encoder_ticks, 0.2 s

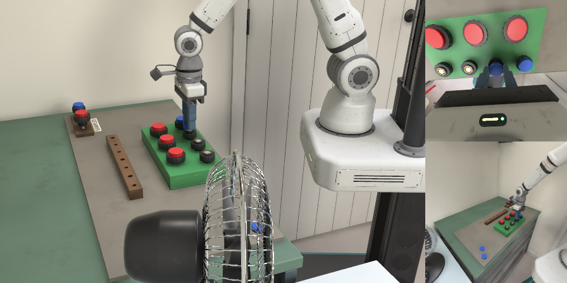R joints -7 22 120 1 38 -15, 498 56 100, 0 1 -100, 37 -93 0, 31. Torso joints 463. Camera 423 1285 658, 1 -89 -45, -100 -1 1
1968,2294,3418,2055,2477,1876,31,463

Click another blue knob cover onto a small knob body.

1968,2299,3420,2055,2470,1876,19,463
